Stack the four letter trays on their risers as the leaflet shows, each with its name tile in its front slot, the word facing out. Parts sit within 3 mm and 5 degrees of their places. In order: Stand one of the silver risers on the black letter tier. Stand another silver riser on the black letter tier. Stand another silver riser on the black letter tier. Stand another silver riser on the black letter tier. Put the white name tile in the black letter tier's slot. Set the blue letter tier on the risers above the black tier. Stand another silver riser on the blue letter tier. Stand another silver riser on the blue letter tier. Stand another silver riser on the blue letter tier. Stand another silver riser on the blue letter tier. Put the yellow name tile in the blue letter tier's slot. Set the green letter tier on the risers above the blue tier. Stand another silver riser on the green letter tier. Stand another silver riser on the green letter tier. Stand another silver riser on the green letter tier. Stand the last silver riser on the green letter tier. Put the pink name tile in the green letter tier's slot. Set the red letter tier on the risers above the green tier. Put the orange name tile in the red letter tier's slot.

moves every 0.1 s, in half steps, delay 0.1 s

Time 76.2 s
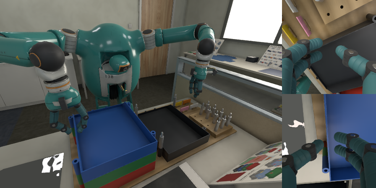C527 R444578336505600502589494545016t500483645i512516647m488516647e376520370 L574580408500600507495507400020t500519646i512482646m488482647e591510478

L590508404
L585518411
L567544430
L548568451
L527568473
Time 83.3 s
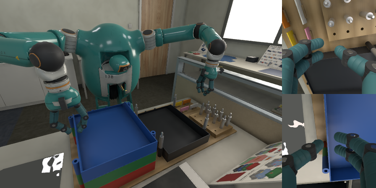C527 R444578336505600503589494545016t500483645i512516647m488516647e376520370 L586581420499600508523508403016t500517645i512484646m488484647e591508489

L515558591503478503500
L511574568501484502500
L508586545501488502500
L506588526500490500500
L503574513500492500500
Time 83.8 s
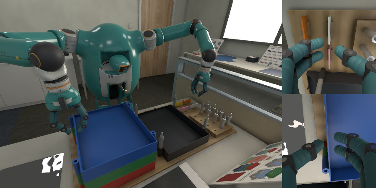C527 R444578336505600502589494545016t500483645i512516647m488516647e376520370 L590598442496600508541509409016t500517645i512484646m488484647e589505504

L501552504500494500500
L500526500
hold
hold
hold
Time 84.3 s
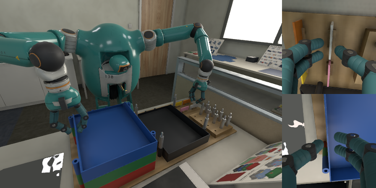C527 R444578336505600502589494545016t500483645i512516647m488516647e376520370 L590610444496600508545509411016t500517645i512484646m488484647e590509501

L500516500500498500500
L500532500502498499500t500496500i500503500m500505499e505512483
L500536500i500504500m500506499e505512481
L500530497t500496500i500504500
L500518500t500496500i500504500m500505500
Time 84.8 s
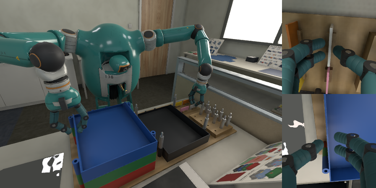C527 R444578336505600503589494545016t500483645i512516647m488516647e376520370 L590617444496600508546509412010t500514645i512487646m488488646e591511498

L500506500t500496500i500504500m500504500
Lt500496500i500504500m500504500
Lt500496500i500504500m500505500
Lt500501500i500505500m500499500
L501498502t500496498i500503499m500503498
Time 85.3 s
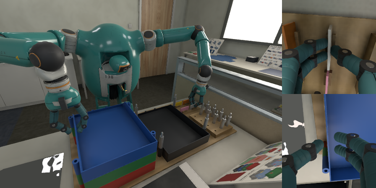C527 R444578336505600502589494545016t500483645i512516647m488516647e376520370 L590618444496600508546509412001t500510646i512491647m488492647e591513497

L500484500t500485493i500510495m500511495
L500462500t500476487i500516492m500519491
L500434500t500474485i500518490m500520490
L494414499498500501500i500519490m500520490
L468410505
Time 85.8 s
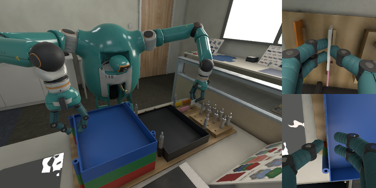C527 R444578336505600502589494545016t500483645i512516647m488516647e376520370 L590607444496600508546509412000t500508645i512493646m488493646e590509501

L440418512500500503500
L410452519
L388484521501500504500
L380500514503500507500
L379502506510498512500
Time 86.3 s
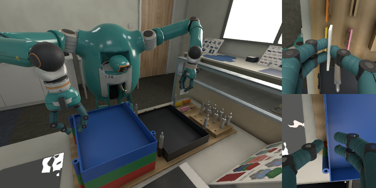C527 R444578336505600503589494545016t500483645i512516647m488516647e376520370 L568593448494600508546509412000t500508645i512493646m488493646e586501509

L379502490518498516500
L385502472521500516500e528548392
L387500455518502509500e518550367
L392502446510500500500e504552358
L398514444499500493500e490552361
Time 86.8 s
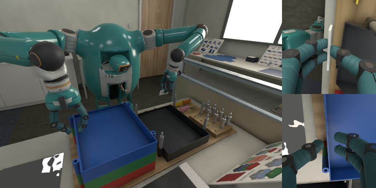C527 R444578336505600502589494545016t500483645i512516647m488516647e376520370 L535593442485596522544526414000t500508645i512493646m488493646e592511486

L408528446488500492500e477550377
L433552462478500492500e476556416
L457568476472500494500e485554456
L477566490
L493550498493500501500
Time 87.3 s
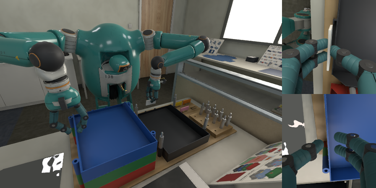C527 R444578336505600503589494545016t500483645i512516647m488516647e376520370 L516606431492599507546510412000t500508645i512493646m488493646e587526458

L499526498
hold
hold
L501500502
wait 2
L502502496498500504500
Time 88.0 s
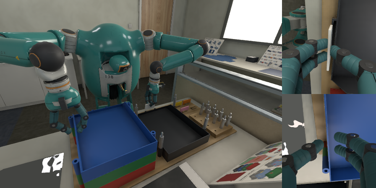C527 R444578336505600502589494545016t500483645i512516647m488516647e376520370 L516611431492599506546509412000t500508645i512493646m488493646e586531457

L502506493495502509500
L499508496
L499510498498500504500
L498510501
L500510500
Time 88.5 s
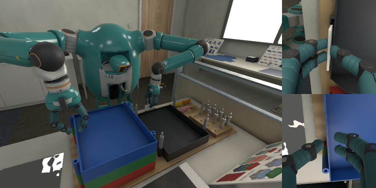C527 R444578336505600502589494545016t500483645i512516647m488516647e376520370 L516612430487599503545509411000t500508645i512493646m488493646e587532460

L500506497
L502502496
L503500497
hold
L505500503
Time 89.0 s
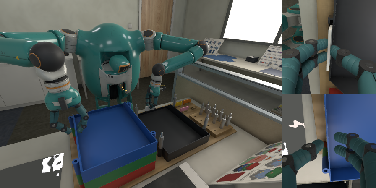C527 R444578336505600502589494545016t500483645i512516647m488516647e376520370 L516614429487599503545509411000t500508645i512493646m488493646e587533460

L508500504
L508500504
L508500504500500497500
L504502502502500493500
L499504498505500491500
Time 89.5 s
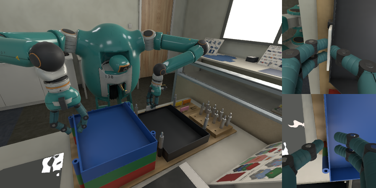C527 R444578336505600502589494545016t500483645i512516647m488516647e376520370 L518614430487599503545509411000t500508645i512493646m488493646e588532462

L497508497507500489500
L496512498505500491500
L496514498502500493500
L497514500
hold
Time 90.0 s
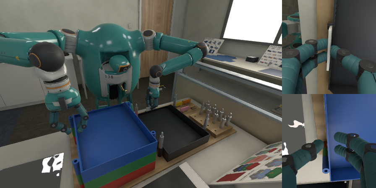C527 R444578336505600502589494545016t500483645i512516647m488516647e376520370 L517616430495600507545509411000t500508645i512493646m488493646e585535455

hold
hold
L500500500t500488494i500510495m500511495
L500498500t500501500i500501500m500501500
Lt500501500i500499500m500499500
Lt500502500i500497500m500497500
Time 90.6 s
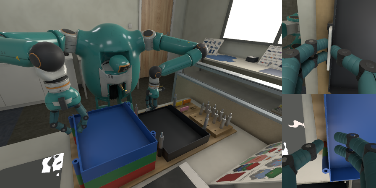C527 R444578336505600502589494545016t500483645i512516647m488516647e376520370 L517617430496600507546509411000t500510645i512492646m488492647e585536455

Lt500502500i500496500m500496500
Lt500507500i500492500m500492500
hold
hold
L500498500
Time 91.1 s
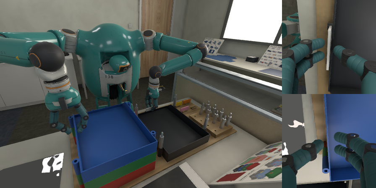C527 R444578336505600502589494545016t500483645i512516647m488516647e376520370 L517617430496600507546509411015t500517645i512485646m488485647e585536455

L500492500
L500476500
L500458500501502502500e503466500
L500428500501518502500t500496499i500503499m500503499e504444499
L499402498501534502500t500499500i500502500m500502500e502432499
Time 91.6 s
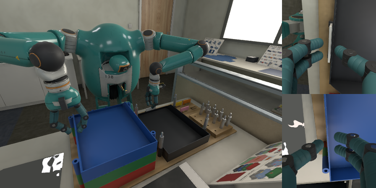C527 R444578336505600502589494545016t500483645i512516647m488516647e376520370 L517610430495600508543509410017t500517645i512483646m488483647e585532455

L495392491505542503500t500496499i500504499m500504499e497432493
L492392478507546505500t500501500i500499500m500499500e487436484
L484418461500552503500t500501501i500500501m500500501
L477448446490554500500i500499501m500499501
L471476436490552500500
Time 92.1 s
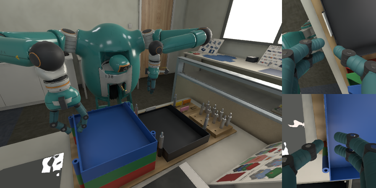C527 R444578336505600502589494545016t500483645i512516647m488516647e376520370 L515584424497599510500510400014t500516645i512485647m488485647e584515452

L468488426493550501500
L467496421496550501500
L467500418496548501500
L467500418494548499500
L466500420494548499500e453502448
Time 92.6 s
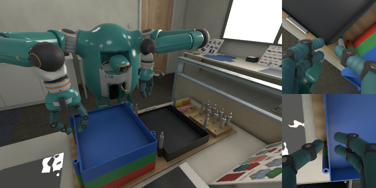C527 R444578336505600502589494545016t500483645i512516647m488516647e376520370 L506581403499600505455505411014t500516646i512485647m488485647e573516436

L467500421496546501500e452500454
L467500421496546501500
L467500421493546501500
L468500423493546501500
L474500436496538501500
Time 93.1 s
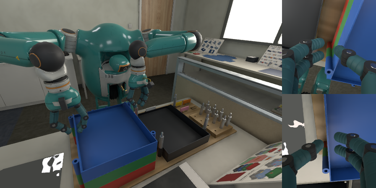C527 R444578336505600502589494545016t500483645i512516647m488516647e376520370 L496581381500600502421501439014t500516646i512485647m488485647e559518423

L481500454497528500500
L490498475497516500500
hold
hold
L500500500
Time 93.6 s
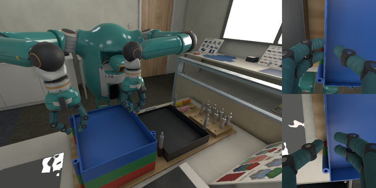C527 R444578336505600502589494545016t500483645i512516647m488516647e376520370 L493581373500600500411500454014t500516646i512485647m488485647e552519418

R500504500t500501500i500499500m500499500 L500502500
R500516497502500499500 L505510506
R501530494 L510520512
R502540496 L508530509
R502542499t500504500i500495500m500495500 L503534503t500495500i500505500m500505500
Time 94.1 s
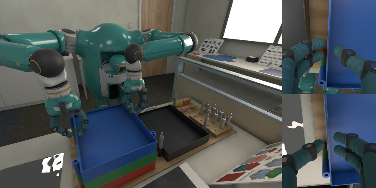C527 R444583335506600503589494545014t500484645i512515647m488515647e376522370 L494584374500600500411500454014t500516646i512485647m488485647e553520419

R499540498t500505500i500494500m500494500 L500534500t500494500m500506500
R499534498t500505500i500494500m500494500 L500530500t500494500i500506500m500506500
R500520500t500505500i500494500m500494500 L500518500t500494500i500506500m500506500
Rt500505500i500494500m500494500 Lt500494500i500506500m500506500
Rt500505500i500498499m500498499 Lt500497499i500502499m500503499
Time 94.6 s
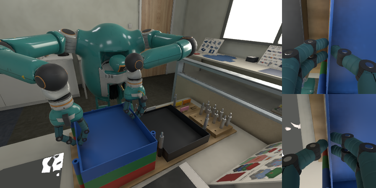C527 R445591335506600503589494545001t500490646i512508647m488508647e377526370 L494591374500600500411500454001t500510646i512492647m488492647e554524419

Rt500505498i500495498m500495498 Lt500488493i500509495m500509495
Rt500515492i500488494m500488494 Lt500479487i500516491m500517491
R500498500t500523485i500480489m500480489 L500498500t500474483i500519489m500520488
R500484500t500524484i500478488m500478488 L500484500t500475484m500520489
R499468498t500524485 L497466500t500475485i500519490
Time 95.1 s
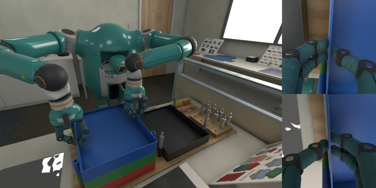C527 R444591335505600503589494545000t500493645i512507647m488507646e377526370 L494591374500600500411500454000t500507645i512493646m488494646e554524419

R499450498 L500450500498498501500
R505444503 L505444503
R526462513 L525462515
R546488525e531492490 L546488525
R558498530e538496490 L558500530
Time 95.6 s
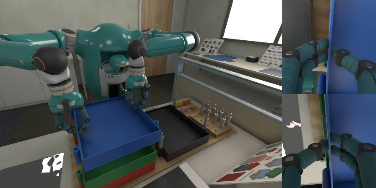C527 R448580337506600503589493545000t500493644i512507646m488507646e378522370 L497580376500600499411499454000t500507645i512494646m488494646e556518421

R559498532e541500490 L559500532
R556498532e542502492 L558498530501500502500
R556502532e543504493 L556500532
R558498530e546500493 L558498530
R555498530 L558500530
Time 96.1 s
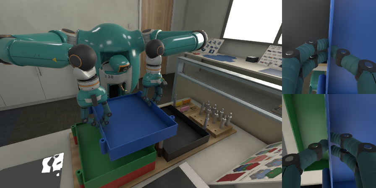C527 R464580345506600503589494545000t500493645i512507646m488507646e389522367 L514580384499600500411499454000t500507645i512493646m488493646e570518432

R555500530 L556500532
R557498529 L556498532
R556498532 L556500532498500501500e535488556
R555500530 L556500532e531488557
R557498529 L558498530e528490557
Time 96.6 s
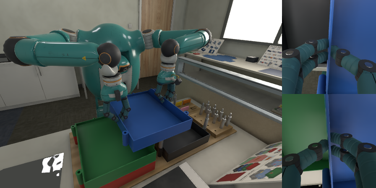C527 R480580353506600503589494545000t500493644i512507646m488507646e403523366 L530581393499600499411498454000t500507645i512494646m488494646e581516446

R555498530 L558498530501500502500
R555502530 L556500532
R557498529 L558498530
R555496530 L558498530498500501500
R555498530 L556500532
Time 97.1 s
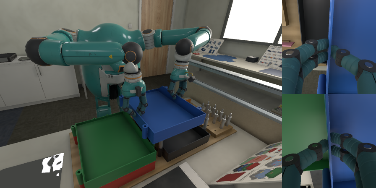C527 R496580362506600503589494545000t500493644i512507646m488507646e418523368 L546580401498600499411498454000t500507645i512494646m488494646e588514462

R557498529 L556500532
R555498530e555494520 L555498530
R549498525e548492518 L550498527
R539498520 L540498521
R520502512 L523500512
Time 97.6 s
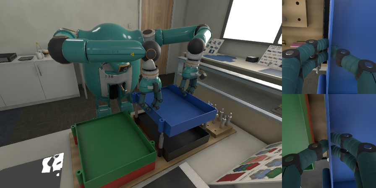C527 R511580369506600503589494545000t500493644i512507646m488507646e433522373 L560581409497600499411497454000t500507645i512494646m488494646e591511477

hold
R499498498
hold
hold
R498502504 L500504503
